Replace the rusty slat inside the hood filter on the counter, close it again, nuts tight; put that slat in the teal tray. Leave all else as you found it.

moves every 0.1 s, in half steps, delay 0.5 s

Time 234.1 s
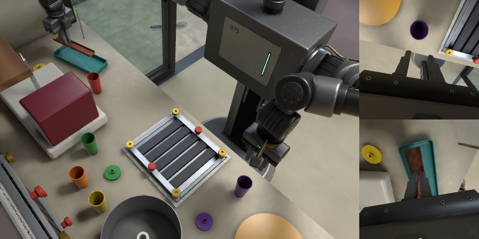C555 R395705484500600500550500587007e441626521 L560691346500600500429500571036e615602323

R500504500
R500502500500500500495
hold
R500502500
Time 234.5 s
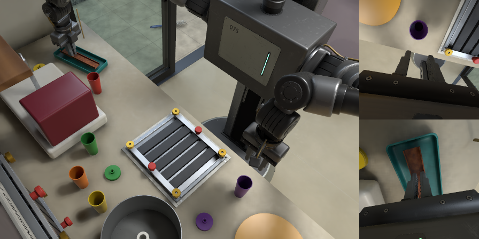C555 R396719483500600500551500586007e439634523 L560691346500600500429500571036e615602323

hold
hold
hold
hold
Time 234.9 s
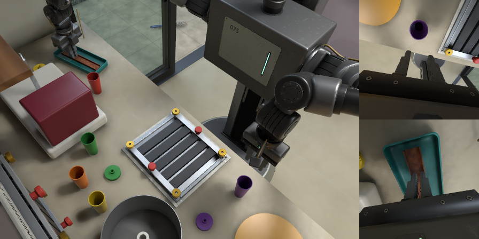C555 R397721483500600500551500586007e439635523 L560691346500600500429500571036e615602323

hold
R502476501
R502450501500500500530
R501426498
R501414498
R500426500
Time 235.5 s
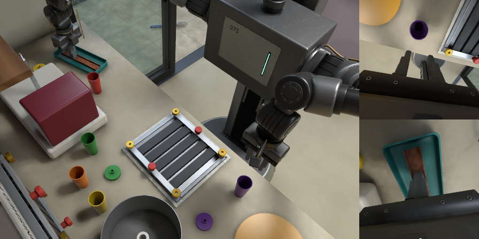C555 R396721483500600500551500586000e439636523 L560691346500600500429500571036e615602323

R500448500
R500476500
R499494502
hold
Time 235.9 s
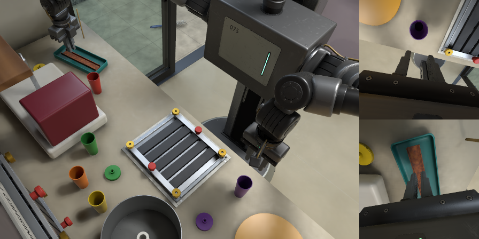C555 R397709483500600500551500586016e440632524 L560691346500600500429500571036e615602323

hold
hold
hold
hold
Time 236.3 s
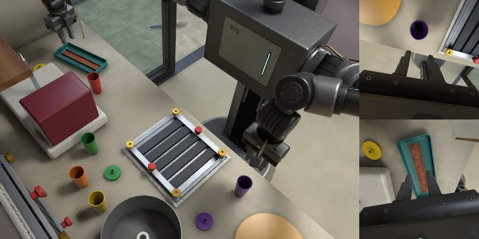C555 R397700483500600500551500586030e442625523 L560691346500600500429500571036e615602323

hold
hold
hold
hold
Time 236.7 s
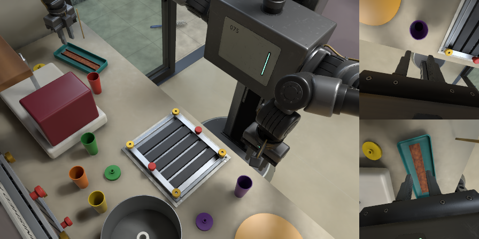C555 R397700483500600500551500586030e442625522 L560691346500600500429500571036e615602323

hold
hold
hold
hold
